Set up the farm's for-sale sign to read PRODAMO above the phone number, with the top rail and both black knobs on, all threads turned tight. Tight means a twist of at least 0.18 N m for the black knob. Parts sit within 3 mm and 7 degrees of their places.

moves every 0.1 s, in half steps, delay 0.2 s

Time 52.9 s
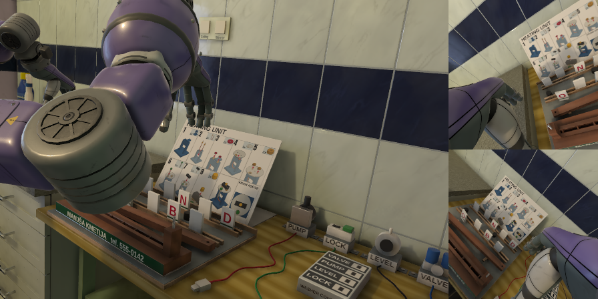C512 R483524414500600500537500593096t515488623i521606624m504606625r487607622e472521333 L396538482500600499463499407096t515512623i521394624m504394625r487393622e314509470

hold
R500492500 L500492500
R499478498e497478497 L502476499502500499500e525542502
R499462498502500499500e498464494 L500460497e540560500
R500462500e498458494 L500464500e542554493
R501478502e498468494 L500480503e541550489
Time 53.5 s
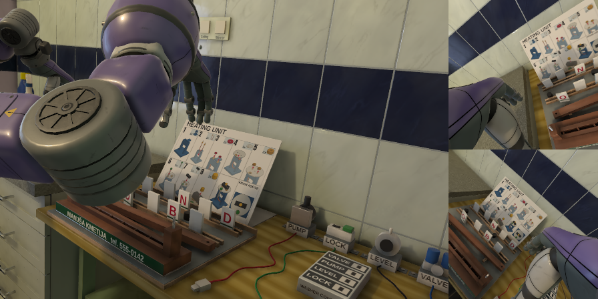C512 R483520414500600500537500593096t515488623i521606624m504606625r487607622e472519333 L396534481501600500462500407096t515512623i521394624m504394625r487393622e316512470

R501494502498500501500 L500496503498500501500e535550488
Le520532493
L500502500
R500498500
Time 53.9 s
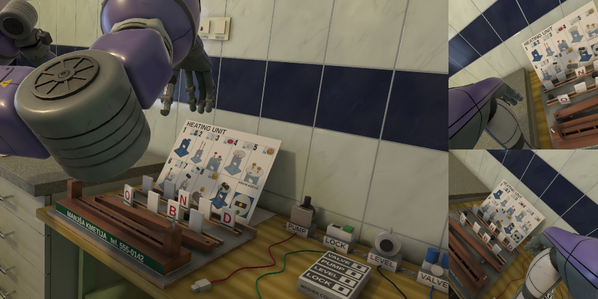C512 R483517414500600500537500593096t515488623i521606624m504606625r487607622e472512332 L396531482500600499462499407096t515512623i521394624m504394625r487393622e323523468

hold
B502499497
B511494487
B524486471
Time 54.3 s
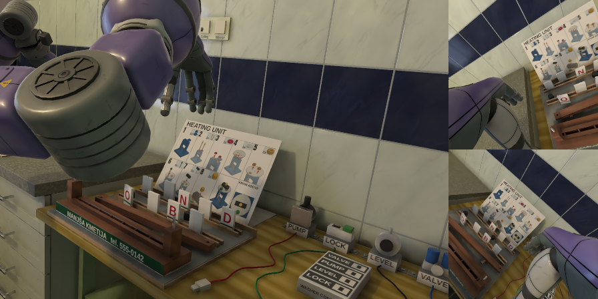C512 R483517414500600500537500593096t515488623i521606624m504606625r487607622e472512332 L396531482500600499462499407096t515512623i521394624m504394625r487393622e324524468

B537477455
B545471444
B549468440
B547470442
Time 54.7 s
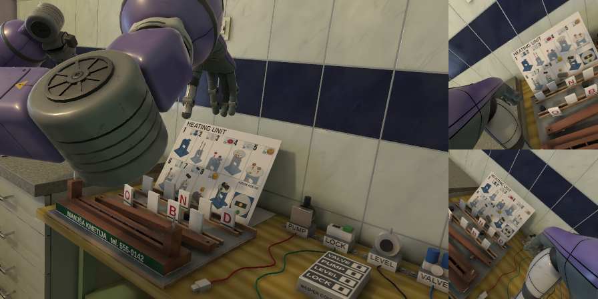C512 R498516409500600500546500589096t515488623i521606624m504606625r487607622e477512328 L417531484500600499454499411096t515512623i521394624m504394625r487393622e340524475

B541474450
B529482464
B515491480
hold
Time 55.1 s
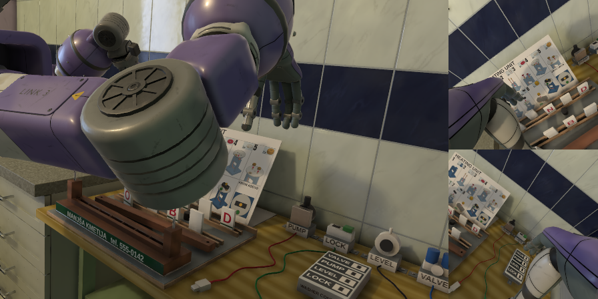C512 R523517397500600500559500581096t515488623i521606624m504606625r487607622e490513320 L454531484499600499441499419096t515512623i521394624m504394625r487393622e378524487

hold
hold
hold
hold
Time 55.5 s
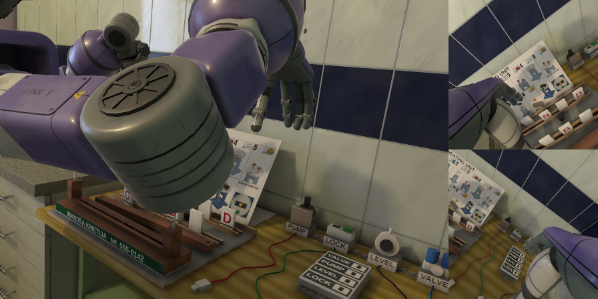C512 R524516394500600500561500579096t515488623i521606624m504606625r487607622e492512318 L457530483500600499439499421096t515512623i521394624m504394625r487393622e386524489

hold
hold
E504501
E523508
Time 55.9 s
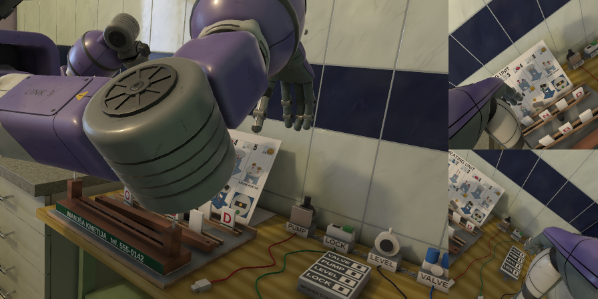C512 R525517395500600500561500579096t515488623i521606624m504606625r487607622e492512318 L458531483500600499439499421096t515512623i521394624m504394625r487393622e386524488

E550518
E572526
E575526
E556519
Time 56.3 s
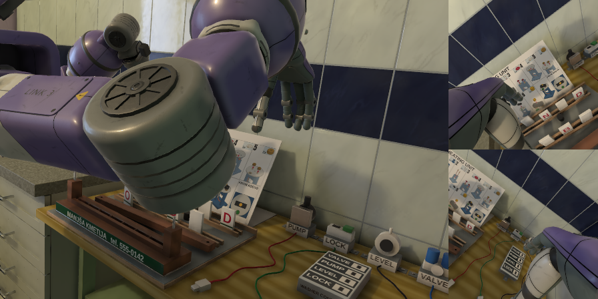C512 R525517395500600500561500579096t515488623i521606624m504606625r487607622e492512318 L458531483500600499439499421096t515512623i521394624m504394625r487393622e386524489

hold
hold
hold
hold
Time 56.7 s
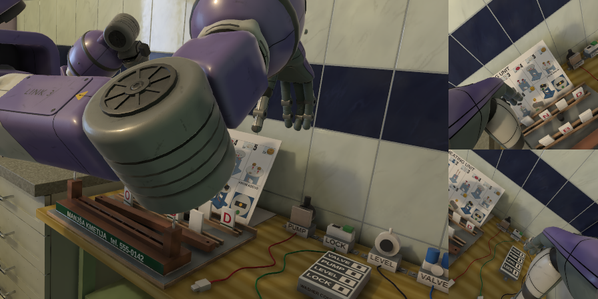C512 R525517395500600500561500579096t515488623i521606624m504606625r487607622e492512318 L458531483500600499439499421096t515512623i521394624m504394625r487393622e386524489

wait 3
Lr500501500
Li501500500m501500500r500518501
Li502500500r501548490
Lm502500500r502563461
Li502500500r502546449
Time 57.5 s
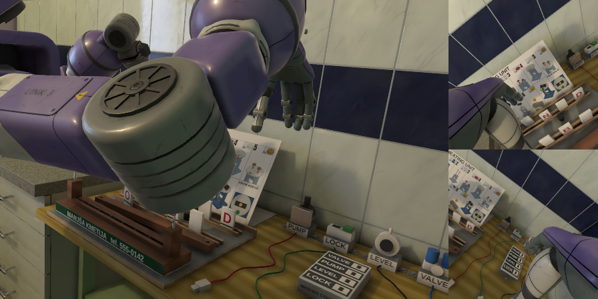C512 R525517395500600500561500579096t515488623i521606624m504606625r487607622e492512318 L458531483500600499439499421096t515512623i521394624m504394625r488397622e386524489

Lr502520460
Lr501503479
Lr500500492
Lr500500495
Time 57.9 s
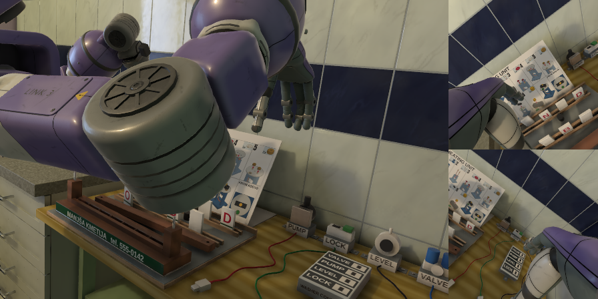C512 R525517395500600500561500579096t515488623i521606624m504606625r487607622e492512318 L458531483500600499439499421096t515512623i524395624m506394625r490460573e386524489

Rr500499500
Ri501500500m501500500r500482501
Ri502500500r501452490
Rm502500500r502437461
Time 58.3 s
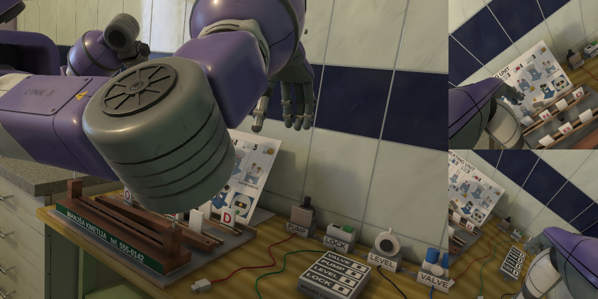C512 R525517395500600500561500579096t515488623i521606624m504606625r487607622e492512318 L458531483500600499439499421096t515512623i524395624m506394625r490460567e386524489

Ri502500500r502454449
hold
Rr501497479
Rr500500492
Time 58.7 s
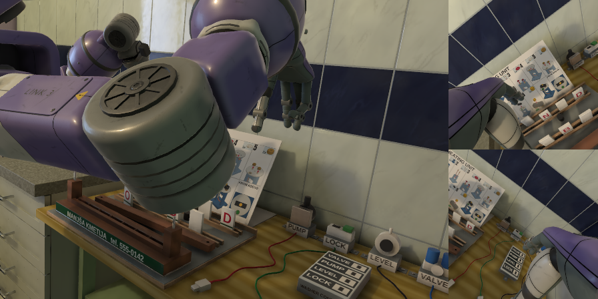C512 R525517395500600500561500579096t515488623i523605624m506606625r489542588e492512318 L458531483500600499439499421096t515512623i524395624m506394625r490460566e386524489

R500502503t500502501i500495501m500498500r500500495 L500502503t500498501i500505501m500502500
R495516514502492499500t500507501i500489501m500492500 L503518518t500493501i500511501m500508500e484494509
R491534529505482496500t500511501i500486501m500488500 L506540538t500489501i500514501m500512500e466492518
R486554545508468494500t500512501i500488500m500488500 L509562560500498500500t500488501i500512500m500512500e457500519
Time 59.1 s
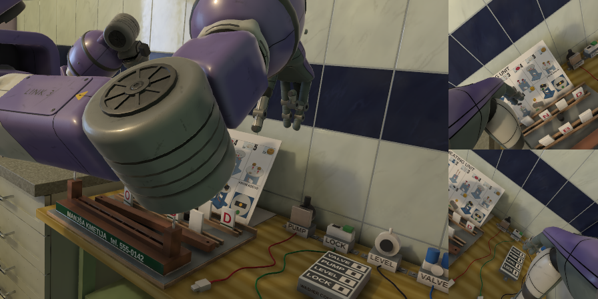C512 R525517395500600500561500579096t515488623i524604625m506606625r490540567e492512318 L458531483500600499439499421096t515512623i524396625m506394625r490460566e386524489

R481568559511458494500t500513500i500489500m500488500 L511576576t500487500i500511500m500512500e462518513
R479576563514452495500t500512500i500489500m500488500 L513584582500496500500t500488500i500511500m500512500
R480578564515450497500t500512500i500489500m500488500 L513584582t500488500i500511500m500512500
R480578564515448497500t500512500i500489500m500488500 L513584582502498499500t500488500i500511500m500512500
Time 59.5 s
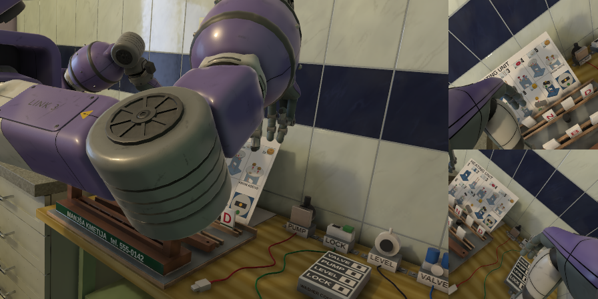C512 R522529405503600507539493592069t515504624i524586626m506590625r490540566e492521318 L460544496499600499440499420069t515496624i524414626m506410625r490460566e377527492

R479576565516448498500t500511500i500495500m500488500 L512584583502498499500t500489500i500505500m500512500
R481568559514454499500t500509500i500495500m500495500e506420508 L510576574502498499500t500491500i500505500m500505500
R486562552513460501500t500502500i500497500m500495500e508396524 L510570567502498499500t500498500i500503500m500505500
R490558547513464501500t500503500e516420545 L511562559502498499500t500497500
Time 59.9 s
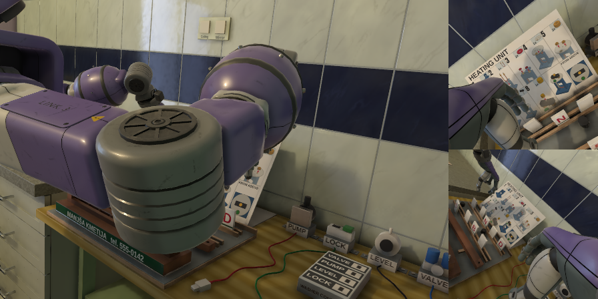C512 R518542417501599516508484598045t515516624i524575626m506577625r490540566e492519319 L462559511499600499441499419045t515484624i524425626m506423625r490460566e376532492

R491556549513464501500t500505499i500496499m500495499r500500499 L510564554502496499500t500495499i500504499m500505499r500500499
R490556550512464503500t499500500i500499500m500499500r501500500 L512560553t499500500i500501500m500501500r500499500
R487554547511466504500t499500500 L508562544t499500500
R490546540510472503500t500499500 L505558531t500501500
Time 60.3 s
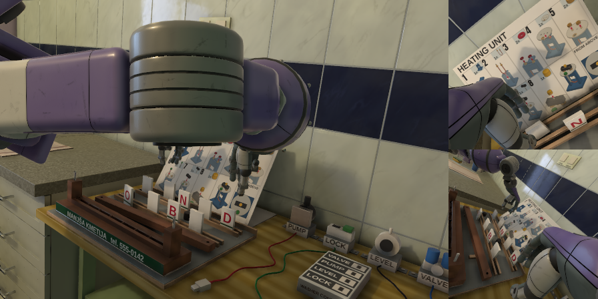C512 R514556429495597525478475594034t515522624i524571625m506571625r490540566e497502330 L465575525500600500443499418034t515478624i524429625m506429625r490460566e378538489

R493530525507482500500i500501500e515518534 L502542516i500499500
R496512511r499500500 L500520507r500501500
R498502501
hold
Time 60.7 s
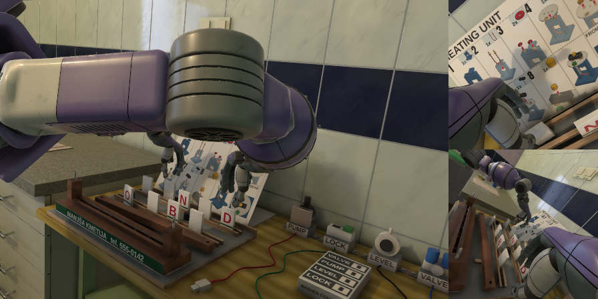C512 R512564436488595528464470588035t515522624i524572626m506572625r491540566e500504338 L465585531500600500444500417035t515478624i524428626m506428625r490459566e379541488

Li500501500m500501500
L499506498500498500500t500496500i500505500m500505500
L499516496
L499526496t500496500i500505500m500505500
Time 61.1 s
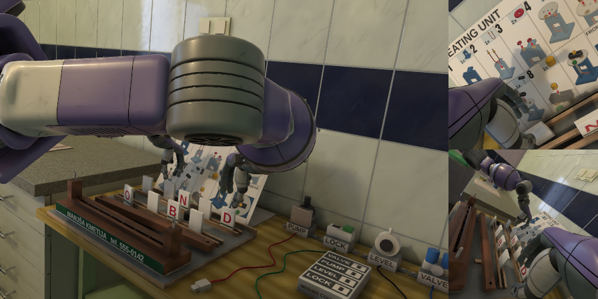C512 R512564436489595529463469588035t515522624i524572625m506572625r490540566e500505338 L466585531500600500444500417035t515478624i524428625m506428625r490460566e379541488

L500532497t500497500i500505500m500505500
L500530500t500497500i500505500m500505500
L500524500t500497500i500505500m500505500
L500516500t500496500i500506500m500505500
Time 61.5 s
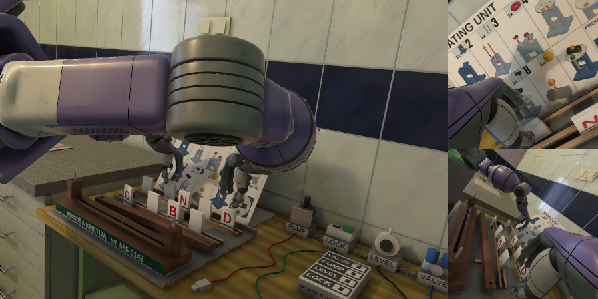C512 R512564436489595529463469588035t515522624i524572625m506572625r490540566e500505338 L465590530500600500444500417025t515474624i524434625m506434625r490460566e379543487

L500508500t500496500i500506500m500505500
Lt500496500i500506500m500505500
Lt500496500i500506500m500505500
Lt500496500i500506500m500505500
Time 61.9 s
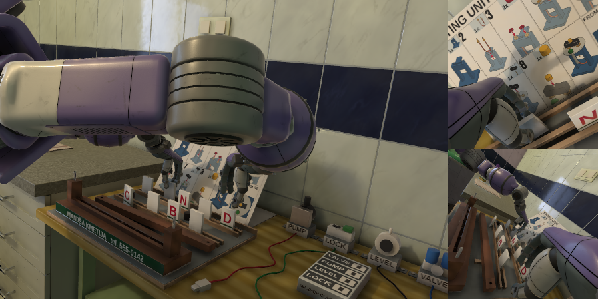C512 R512564436489595529463469588035t515522624i524572625m506572625r490540566e500505338 L465593530500600500444500417014t515470624i524441626m506441625r490460566e380545486

Lt500496500i500506500m500505500
Lt500499500i499502499m500501499
L500492500t500493498i499504498m500503498r500499499
L500480500t501487495i498506496m500505496r500500497
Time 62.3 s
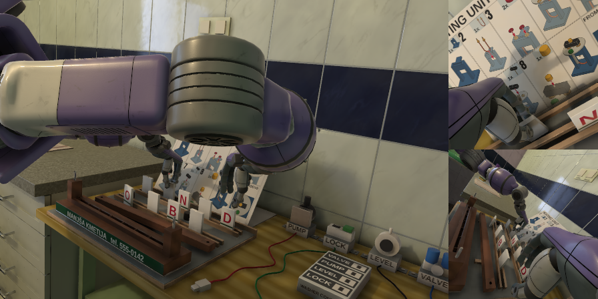C512 R512564436489595529463469588035t515522624i524572625m506572625r490540566e500505338 L465593530500600500444500417006t515467625i524446626m506446626r490460566e380545486

L499464498t502483494m500506497
L496454495r500500497
L492448486500510500500t502484495i498508497m499508497r500500497
L487452472500526500500i498510497r500500497
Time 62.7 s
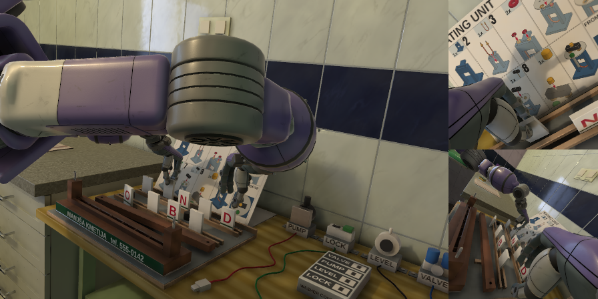C512 R512564436489595529463469588035t515522624i524572625m506572625r490540566e500505338 L465590530500600500444500417004t515466624i524448626m506446625r490460564e379544487

L480460460500548500500r500500497
L476468451498568501500e441490521
L472472446498582501500r500499497e441488518
L471472444498586501500e451488514
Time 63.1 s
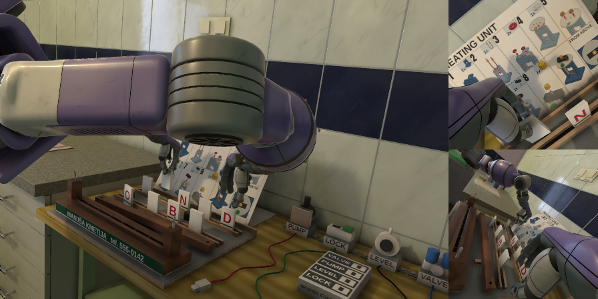C512 R512564436488595529463469588035t515522624i524572625m506572625r490540566e500505338 L462579524500600501426500432003t515465624i525448626m506447625r490460560e370541491

L473476443498586501500
L473474443498588501500r500499498
L473474443498588501500
L473474443498586501500
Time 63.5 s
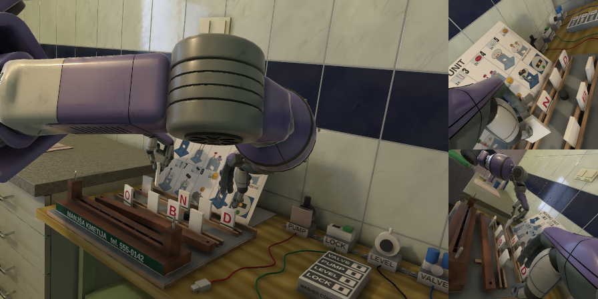C512 R512564436489595529463469588035t515522624i524572625m506572625r490540566e500505339 L457574514500600500403500478003t515465624i525448626m506447625r490459558e363539493

L474474445498588501500t502484495r500499499
L478476449498588501500
L480480460498576501500
L485486469498556501500
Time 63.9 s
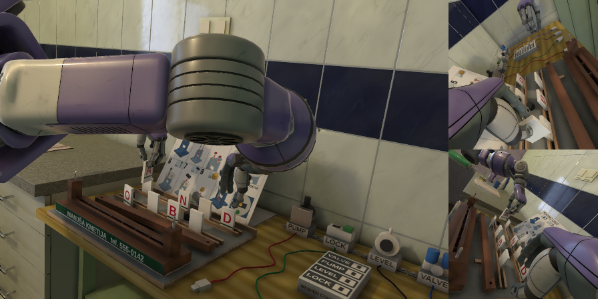C512 R512564436489595529463469588035t515522624i524572625m506572625r490540566e500505339 L452569502500600501408500538003t515465624i525448626m506447625r490458556e363538494

L491492482498534501500
L497496492
hold
hold
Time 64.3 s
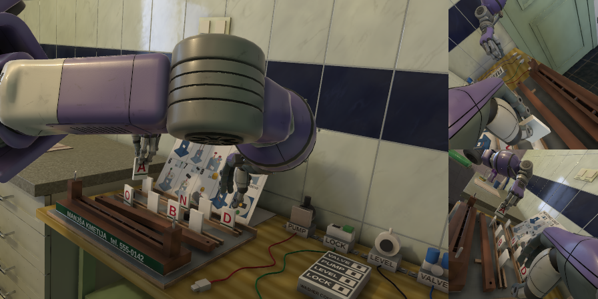C512 R512564436489595529463469588035t515522624i524572625m506572625r490540566e500505339 L449565496500600500431500572003t515465624i525448626m506447625r490457556e368536493

L501500494500502500500
L502504476500514500500
L503506453500530500500
L505510429499550498500
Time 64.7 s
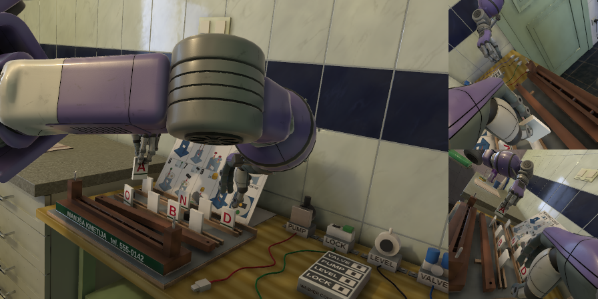C512 R512564436489595529463469588035t515522624i524572625m506572625r490540566e500505339 L449565494500600500435500576003t515465624i525448626m506447625r490457556e369536493

L508512412499568498500e544504485
L508512402499576498500e556502481
L508510402497576500500e561502475
L507512405496578498500e565502470
